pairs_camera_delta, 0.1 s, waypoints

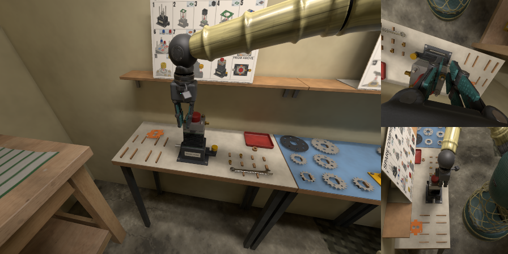R -22 -24 540, -1 82 57, -99 -10 12, 18. Camera 509, 0 -82 -57

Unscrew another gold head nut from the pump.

position x=-8 y=-2 z=+3 rotation rx=+0.1 ry=+19.5 rz=+13.6 grip=+2
